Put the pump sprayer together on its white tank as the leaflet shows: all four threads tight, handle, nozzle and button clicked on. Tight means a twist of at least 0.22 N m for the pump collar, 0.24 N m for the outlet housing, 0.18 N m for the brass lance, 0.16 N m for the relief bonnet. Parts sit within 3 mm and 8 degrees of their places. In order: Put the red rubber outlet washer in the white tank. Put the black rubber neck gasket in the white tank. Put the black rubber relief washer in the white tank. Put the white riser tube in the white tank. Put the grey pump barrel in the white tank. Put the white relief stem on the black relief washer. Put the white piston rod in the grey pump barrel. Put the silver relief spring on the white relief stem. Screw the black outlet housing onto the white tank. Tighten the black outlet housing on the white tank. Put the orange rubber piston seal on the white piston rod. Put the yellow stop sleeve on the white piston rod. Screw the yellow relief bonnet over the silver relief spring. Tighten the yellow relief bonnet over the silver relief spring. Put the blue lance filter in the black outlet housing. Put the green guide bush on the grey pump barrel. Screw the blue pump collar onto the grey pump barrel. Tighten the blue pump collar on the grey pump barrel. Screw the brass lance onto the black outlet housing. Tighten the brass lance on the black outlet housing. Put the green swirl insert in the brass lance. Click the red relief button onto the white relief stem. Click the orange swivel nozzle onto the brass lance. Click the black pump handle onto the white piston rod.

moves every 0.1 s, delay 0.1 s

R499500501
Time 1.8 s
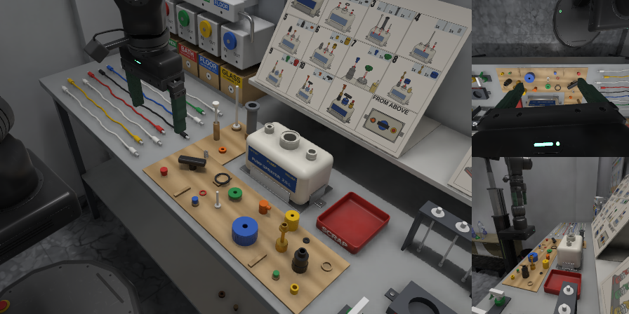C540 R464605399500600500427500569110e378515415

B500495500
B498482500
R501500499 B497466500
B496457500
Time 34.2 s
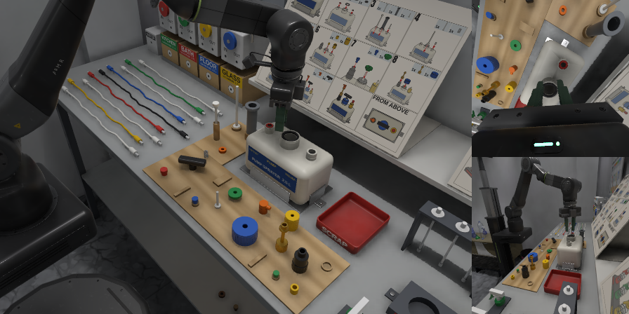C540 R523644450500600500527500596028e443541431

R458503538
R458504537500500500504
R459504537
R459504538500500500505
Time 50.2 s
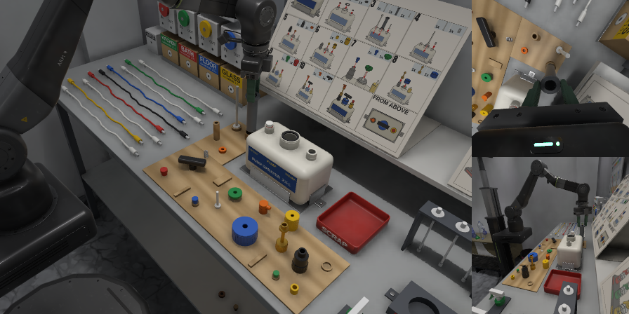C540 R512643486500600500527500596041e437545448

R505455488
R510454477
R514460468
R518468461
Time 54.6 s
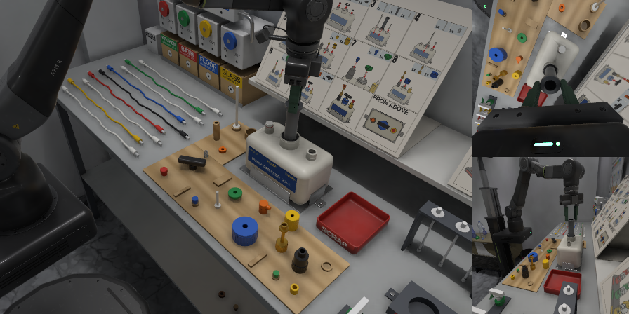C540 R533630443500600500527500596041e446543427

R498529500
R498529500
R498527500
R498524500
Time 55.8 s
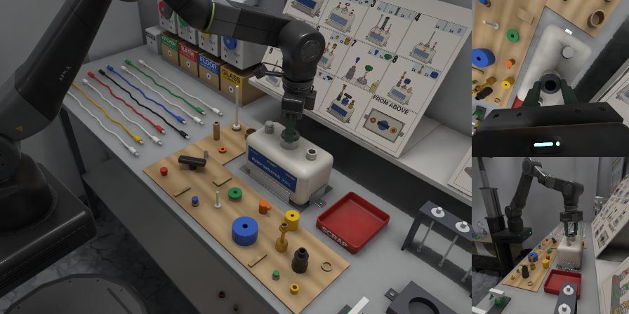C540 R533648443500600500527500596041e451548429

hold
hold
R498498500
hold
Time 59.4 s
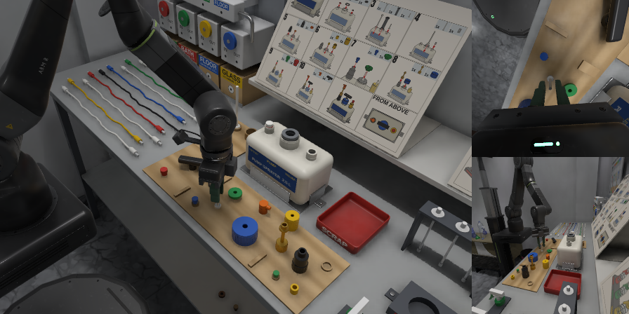C540 R489676416500600500527500596020e442537419

hold
hold
R499499500500500500493
hold
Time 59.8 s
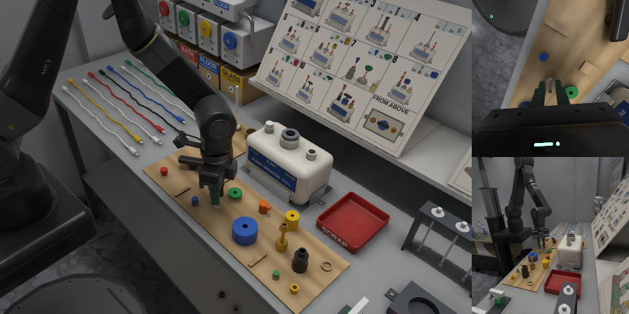C540 R489677416500600500527500596020e443538420

hold
R499499500500500500495
hold
R499499500500500500497
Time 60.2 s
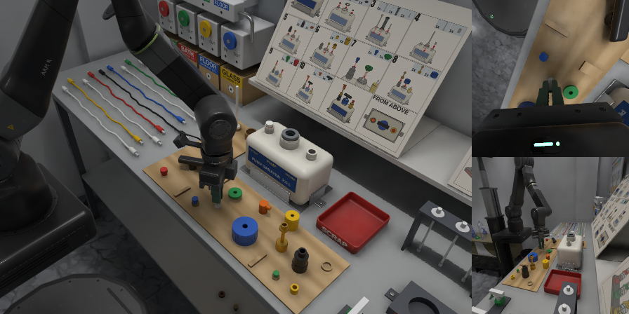C540 R489677416500600500527500596006e443538420

hold
hold
R499499500500500500504
hold
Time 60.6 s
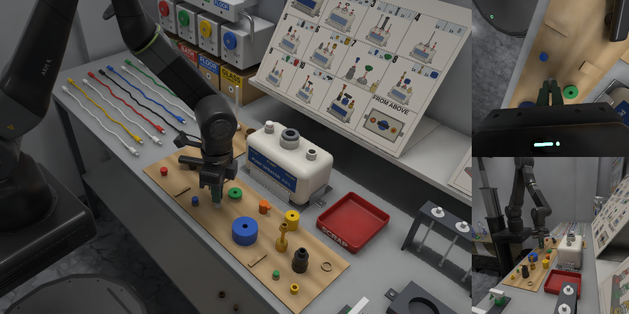C540 R489677416500600500527500596005e443538420

hold
hold
hold
hold
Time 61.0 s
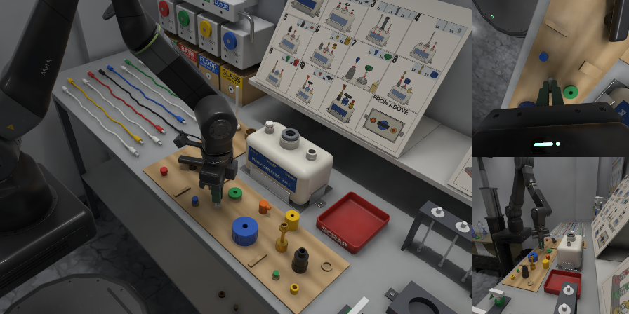C540 R489677416499600500527500596005e443538420

hold
R500484500
R503467501
R510454503
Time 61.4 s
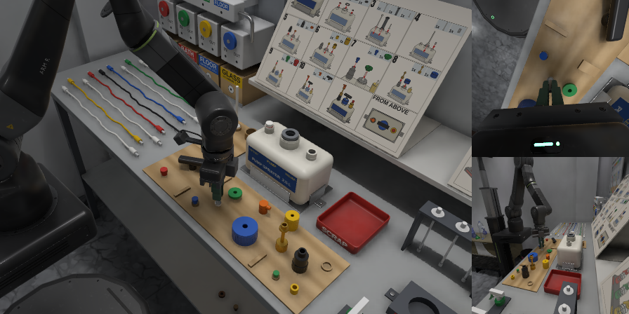C540 R489673416500600500527500596005e442537419

R519452505
R531456508
R540464510
R547474512
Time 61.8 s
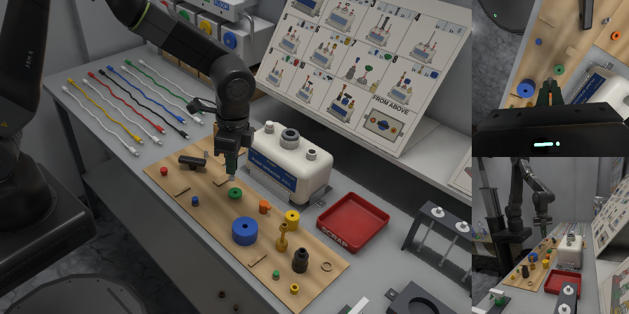C540 R500654419500600500527500596005e433530417

R551480513
R552483513
R552484513500500499500
R552484513
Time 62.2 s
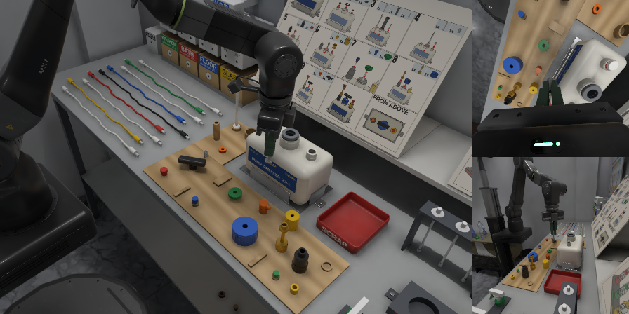C540 R522645424499600500527500596005e442537419

R550484513
R542487511
R531490509
R517494505
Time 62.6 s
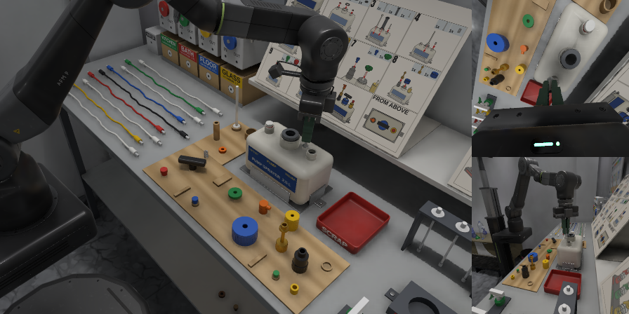C540 R542639429499600500527500596005e454548422

hold
hold
hold
hold
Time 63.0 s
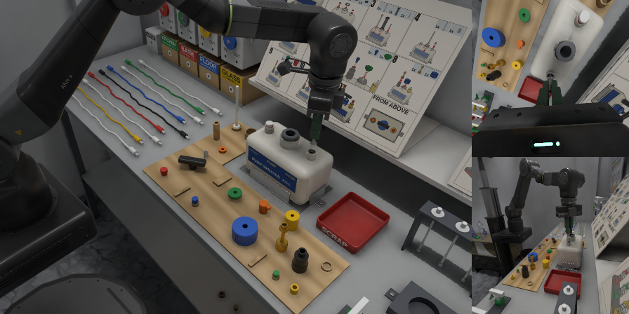C540 R545639430500600500527500596005e457551422

hold
hold
R499507500
R499514500
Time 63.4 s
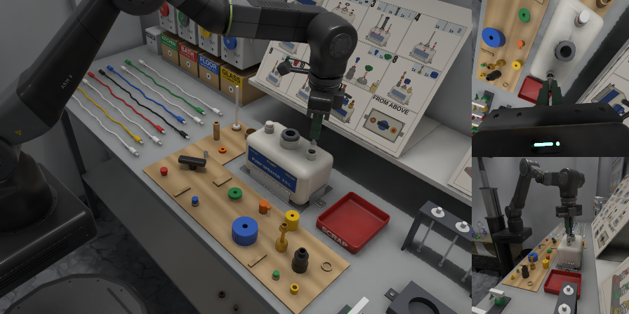C540 R545640430500600500527500596005e457551423

R498514500
R498508500
R498505500
R499505500
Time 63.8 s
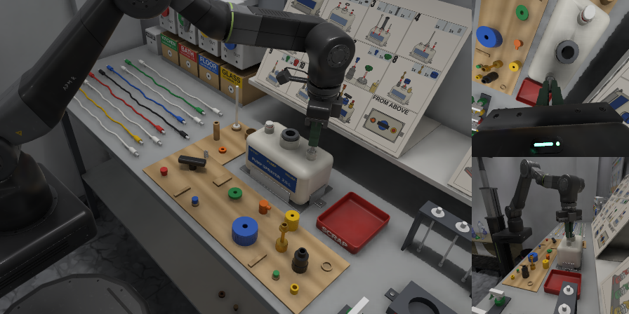C540 R545644430500600500527500596005e458552423

R499503500
hold
hold
R499500500500500500514
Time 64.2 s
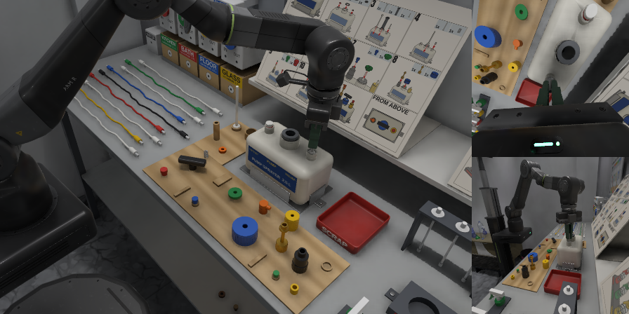C540 R545645430500600500527500596005e458553423

R499500500500500500509
hold
hold
hold
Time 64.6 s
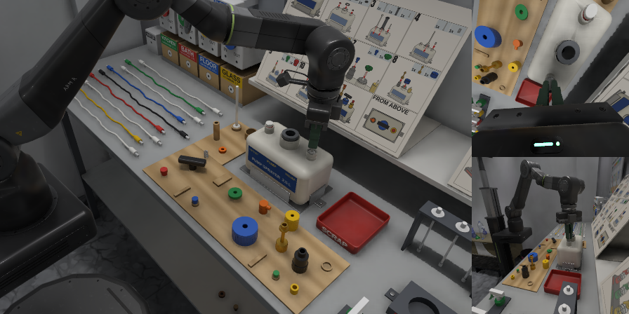C540 R545646430500600500527500596014e459553423

hold
hold
hold
hold
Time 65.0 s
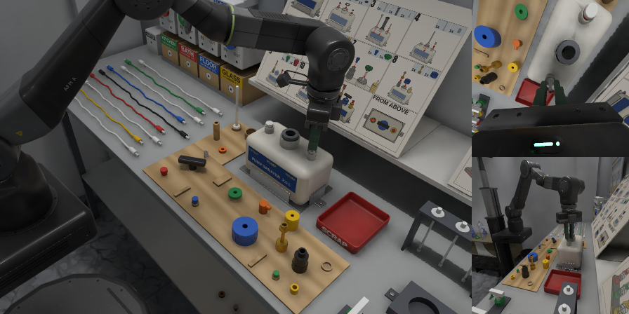C540 R545646430500600500527500596014e458553423

R498484500
R498469501
R495456505
R491454512500500500503
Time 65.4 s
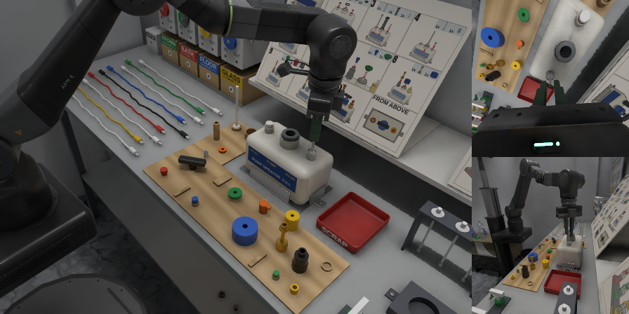C540 R544637430500600500527500596014e457551423

R484461523
R477474533
R472489540
R471500543
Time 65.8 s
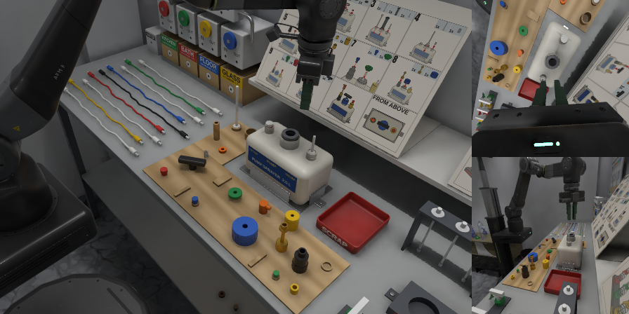C540 R537623442500600500527500596017e449544425

R471507543
R471509543
R470510543500500500500
R470510543500500500503
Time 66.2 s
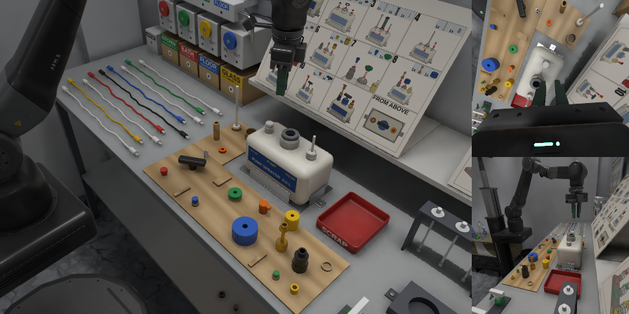C540 R525627460500600500527500596017e442541433

R471510543
R471509543
R471510543
R471510542
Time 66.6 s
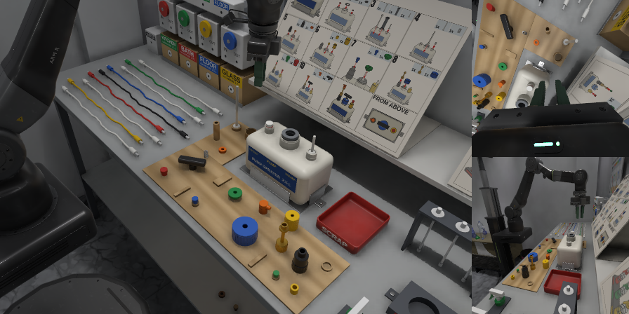C540 R512632481500600500527500596020e434540443

R472513541
R474516538
R481520527
R489520515500500500503
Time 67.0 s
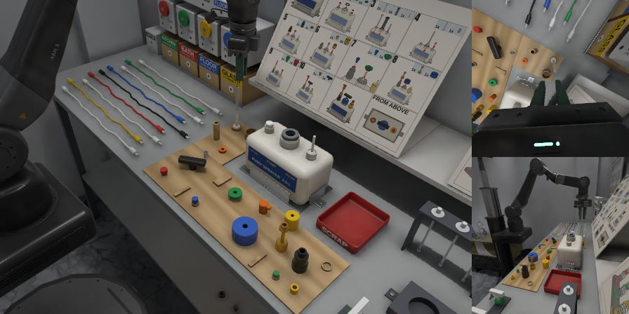C540 R502639497500600500527500596020e431542451

R495513506
hold
hold
R499499499501500500503
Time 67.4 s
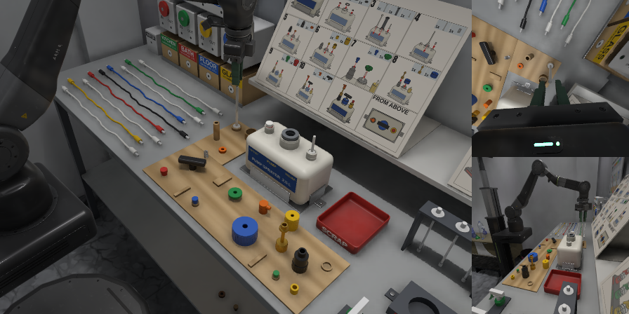C540 R501642498500600499527501596023e431543453

hold
hold
hold
hold
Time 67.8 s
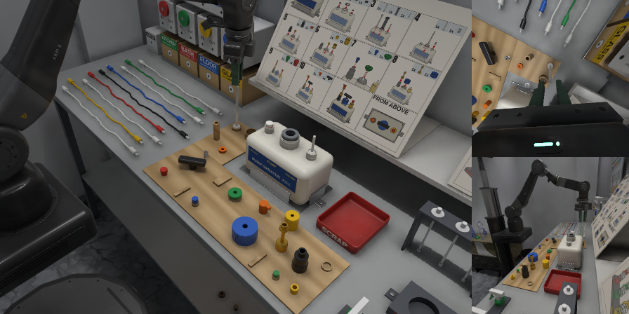C540 R501642498500600500527500596023e431543452

hold
hold
hold
R500499499
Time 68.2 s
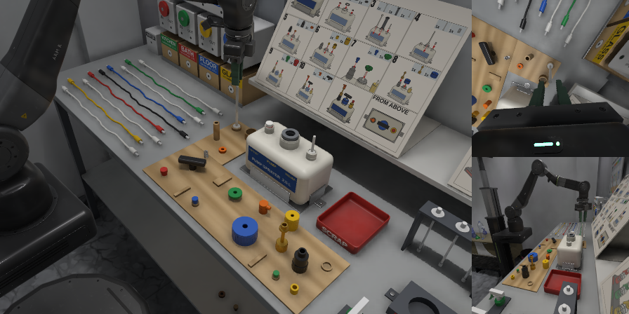C540 R501642498500600500527500596023e431543452

hold
hold
hold
R500509499
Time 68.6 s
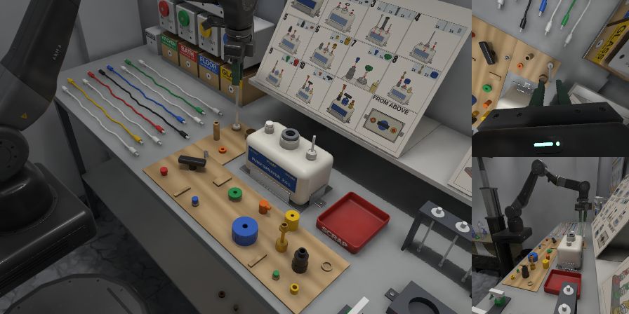C540 R501642498500600500527500596023e431543452

R500518499
R500523499
R499521499
R499516499
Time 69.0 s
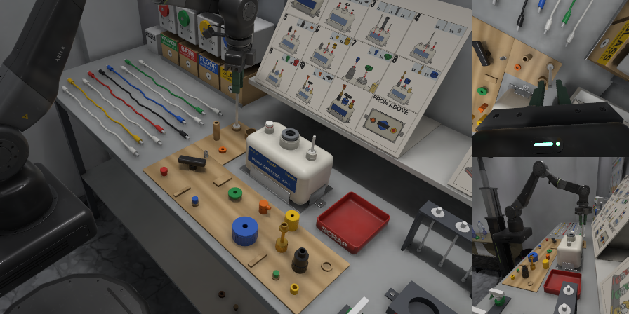C540 R501650498500600500527500596023e433545454

R499509500
R499503500
hold
hold
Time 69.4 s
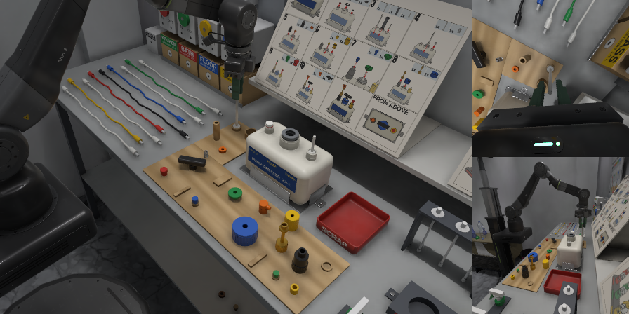C540 R501654498500600500527500596023e434547455

R499499499500500500493
hold
hold
R500499500500500500494
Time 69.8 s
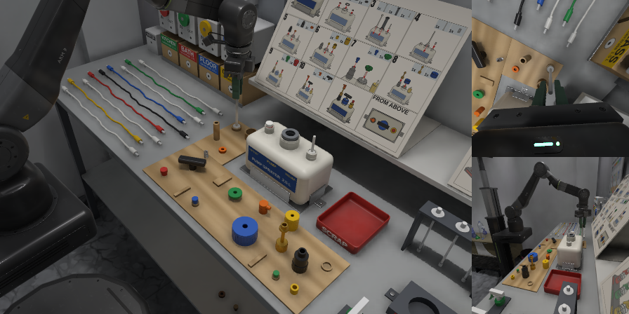C540 R501654498500600500527500596016e434547455

hold
R499500499500500500497
hold
R499499499500500500497
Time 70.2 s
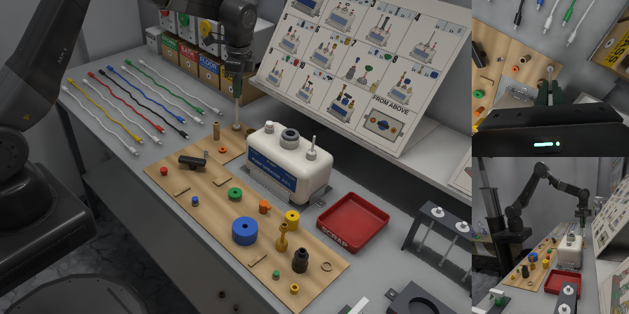C540 R501654498500600500527500596007e434547455

hold
hold
hold
hold
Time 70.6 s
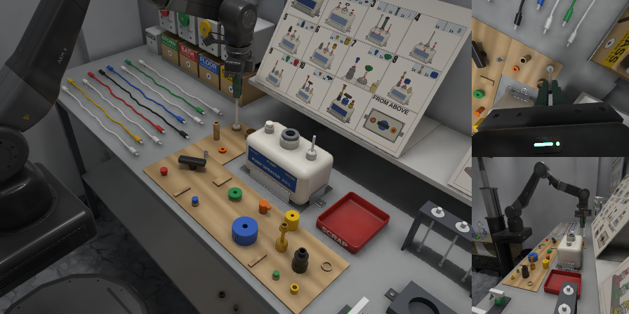C540 R501654498500600500527500596007e434547455

R499488500
R499476500
R500465498500497499500
R501460495500493500500
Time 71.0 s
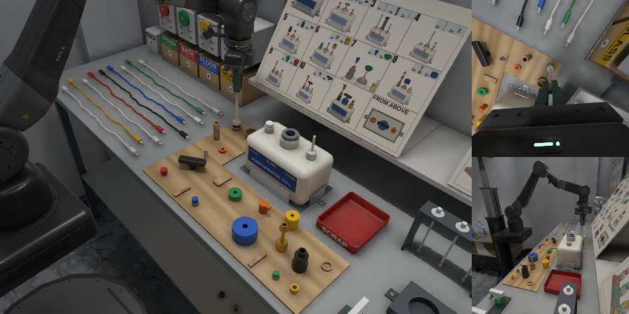C540 R501647498500600500527500596007e433545454

R505456489500490500500
R510454483500488500500
R515459473500487500500
R519466466500487500500
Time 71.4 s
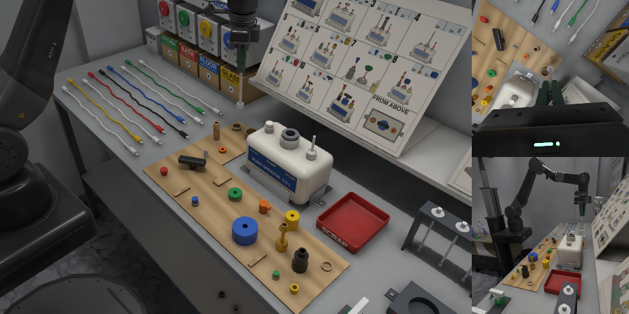C540 R504629493500600500511500599007e429540448

R522475461500487500500
R524481458499488500500
R525485456499489500500
R525486456500489500500
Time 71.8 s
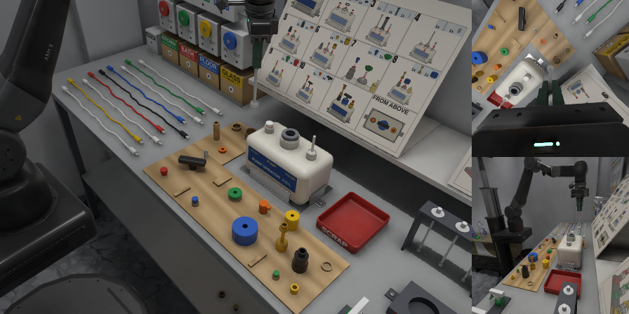C540 R514619476500600500493500600007e432537440

R525486455500489500500
R525486455500489500500
R524487456500490500500
R523487458499490500500
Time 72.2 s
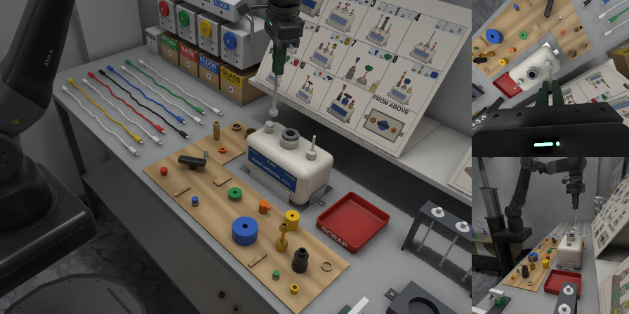C540 R525613457500600500477499597007e437537432

R519489465499491499500
R514492474500493499500
R507495486
hold
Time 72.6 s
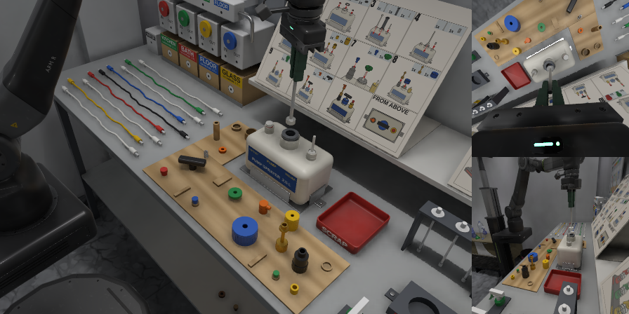C540 R533609443500600500465500594007e443539425

hold
hold
hold
hold
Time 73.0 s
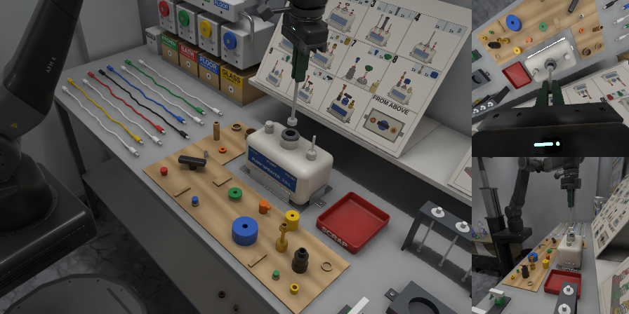C540 R533609443500600500466500594007e443539426

hold
hold
hold
hold
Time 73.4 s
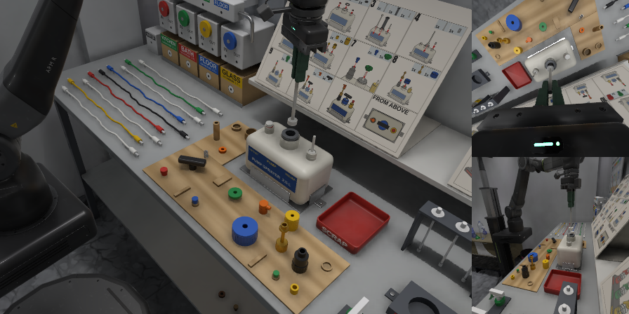C540 R533609443500600500466500594007e443539426

R498498501
hold
R498499500
hold
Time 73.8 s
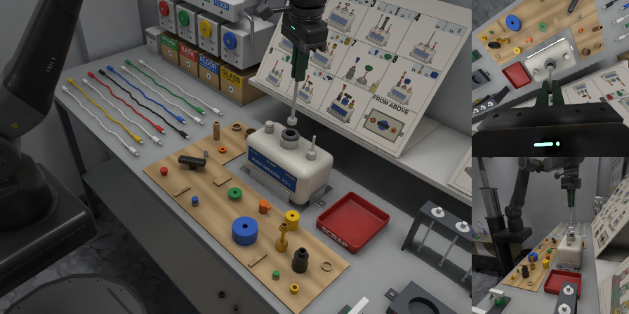C540 R533609443500600500466500594007e443539426

hold
hold
hold
hold
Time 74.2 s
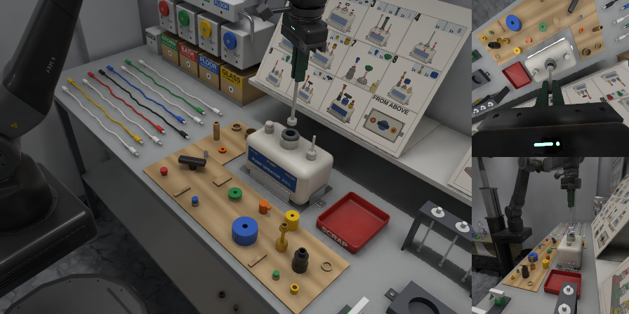C540 R533609443500600500466500594007e443539426

hold
R498507500
R498515500
R498517501
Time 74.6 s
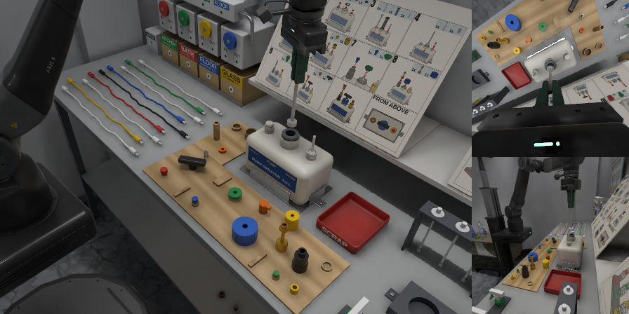C540 R533611443500600500466500594007e443539426

R498513501500500500500
R498508500
R499505499
R499504500
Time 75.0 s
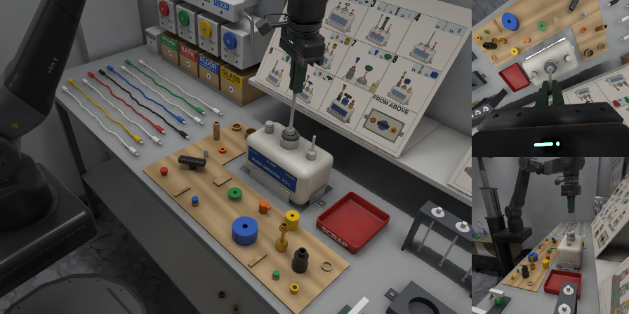C540 R533617443500600500466500594007e443540426

R498503500
R498502500
hold
hold
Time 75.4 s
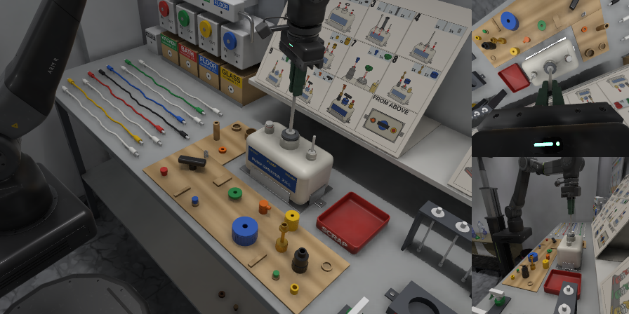C540 R533618443500600500466500594007e444540426

hold
R499510500
R499522500
R499529500
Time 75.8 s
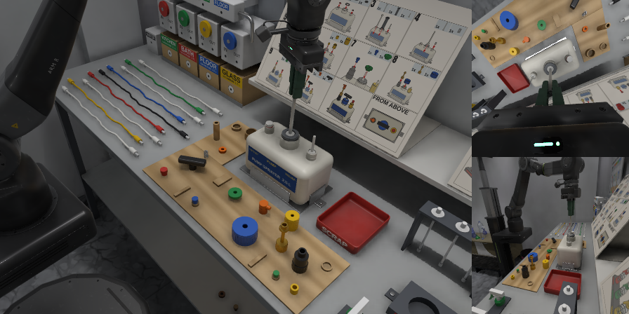C540 R533622443500600500466500594007e444540426

R498529500
R498529500500500500500
R498530500
R499529500
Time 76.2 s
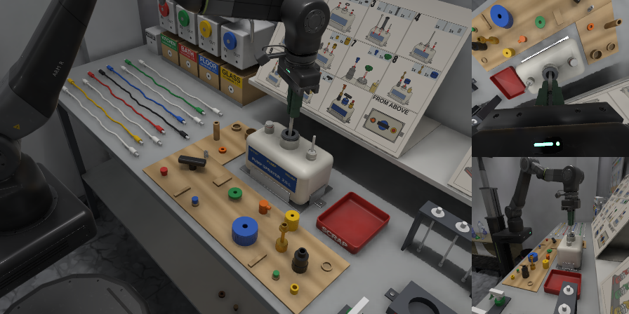C540 R533636443499600500466500594007e448544428

R498526500
R498518500
R498510500
R499503500
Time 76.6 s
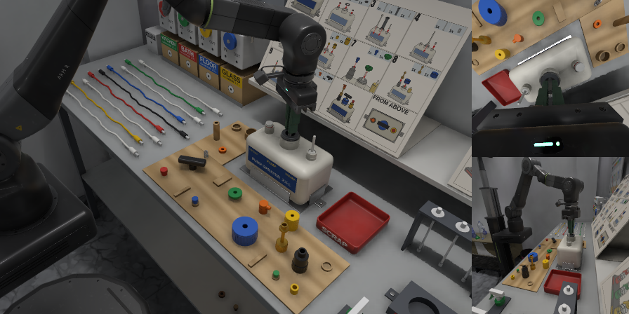C540 R533645443499600500466500594007e450546429

hold
hold
R499500500500500500509
hold
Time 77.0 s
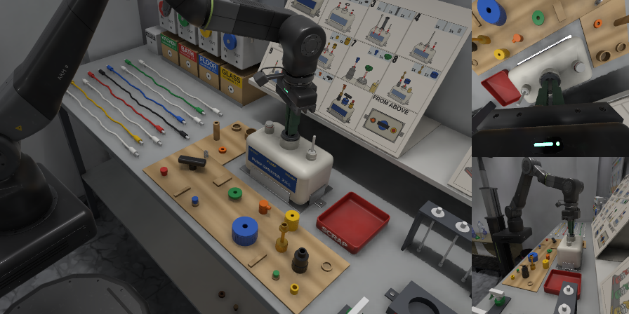C540 R533645443500600500466500594007e450547429

hold
hold
hold
hold
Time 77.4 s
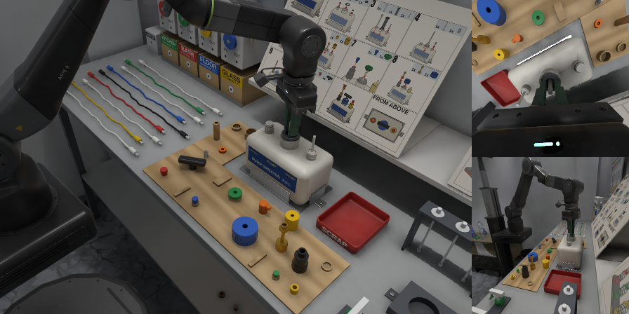C540 R533645443499600500466500594016e451547429

R498484500
R498468500500498500503
R493456502500494500500
R486458505500489500500
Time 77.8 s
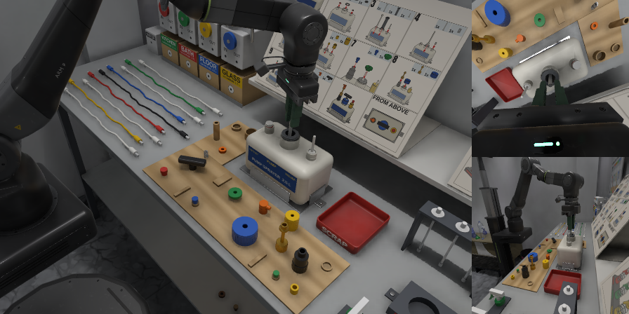C540 R533637443499600500464500593016e449545428

R474476510500487500500
R463502513500487500500
R460523514500488500500
R461532513500490500503
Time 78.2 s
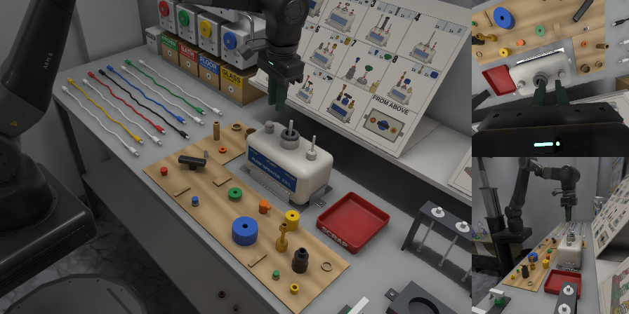C540 R519633449500600500445500584019e437536428

R463536513500491500500
R463536513500492500500
R463536513500492500500
R463536513500492500500
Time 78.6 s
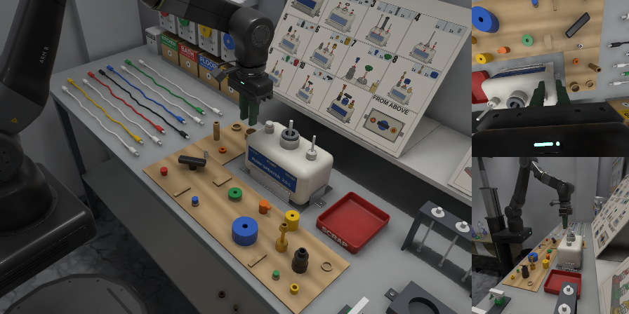C540 R506647454500600500436500577022e434534431

R463536512500492500500
R464537512500492500503
R464536513501492500500
R465535512501492500500
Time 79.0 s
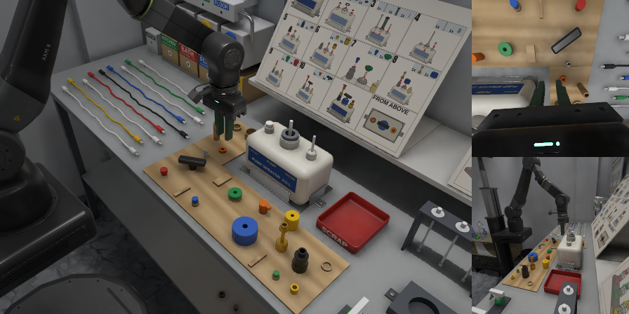C540 R490663459500600499428500569022e432535437

R470529510500493500500
R478521507500495500500
R488511504
R495504501500499500500
